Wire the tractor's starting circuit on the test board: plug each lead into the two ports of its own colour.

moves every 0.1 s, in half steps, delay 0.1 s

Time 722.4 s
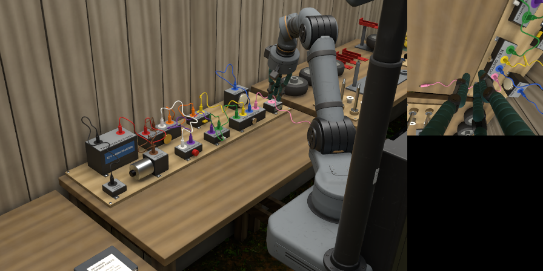C530 R567692650498596527405506470021e577607574

R526468408471488464500
R519474429477492472500
R512482450484494479500
R508492474490498487500
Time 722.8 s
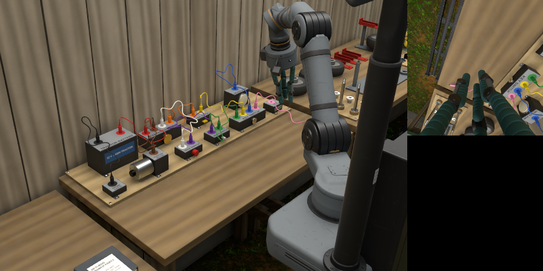C530 R572684631521597509412523458021e571603568

hold
hold
hold
B500499500
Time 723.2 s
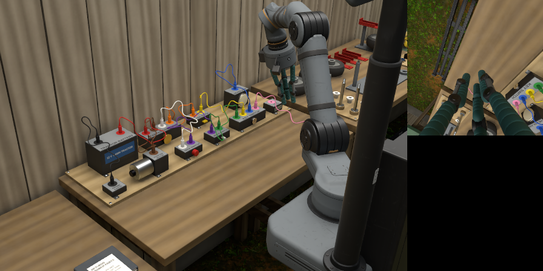C530 R573683628526596506414526456021e570603567

B500494500
B501484500
B501473500
B500462500
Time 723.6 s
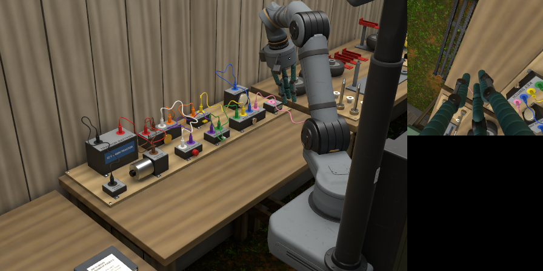C530 R575683630527596506414526457021e572603570

B500454499
B501447499
B501441500
B501436500
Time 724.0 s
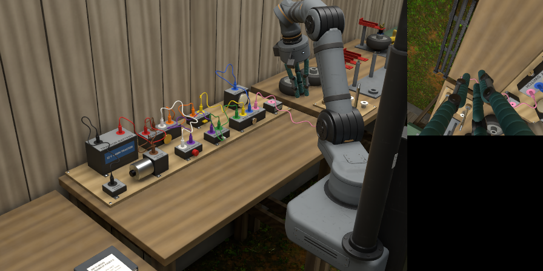C530 R589683643527596506414526457021e585603584

B501434499
R500500500 B501434499
B501436499
B501439500
